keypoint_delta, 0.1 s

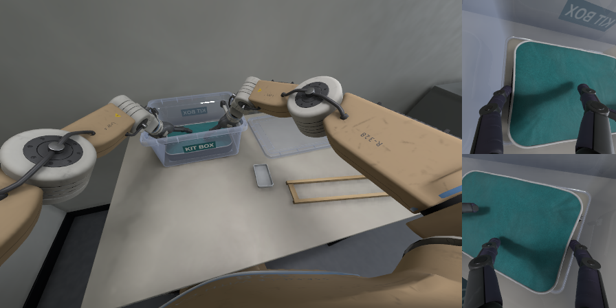R -50 474 553, -39 86 32, 84 19 51, 119, tips 0 -74 146, 0 62 151. L -253 471 521, 11 83 55, 92 -29 26, 115, tips 0 74 146, 0 -57 152. Base. Head -15 48. Camera 1320, 0 74 67, 100 0 0

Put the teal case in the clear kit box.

R500503500508496501479499488t500500500i500482503 L504501500491501496516497505t500500500i500509501 B500500500
